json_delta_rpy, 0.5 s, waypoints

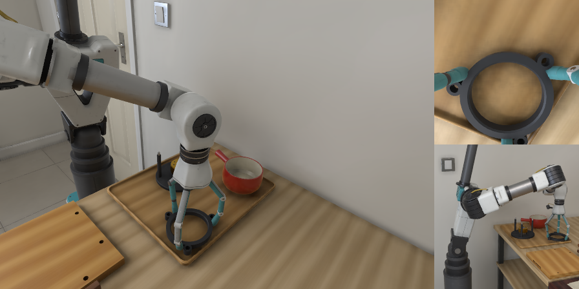R 621 38 26, 0 -1 -100, 100 4 0, 107, tips 0 -58 199, 51 30 200, -54 32 199. Camera 955 -234 518, -61 61 -51, 67 74 9

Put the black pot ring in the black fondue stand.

{"arm": {"position": {"x": -44.1, "y": 24.6, "z": 106.3}, "rotation": {"roll": 0.2, "pitch": -0.2, "yaw": 20.6}, "grip": 0.53, "thumb": {"thumb_x": 0.0, "thumb_y": 18.1, "thumb_z": -0.7}, "index": {"index_x": -22.1, "index_y": -12.8, "index_z": -1.8}, "middle": {"middle_x": 23.6, "middle_y": -14.0, "middle_z": -0.9}}}
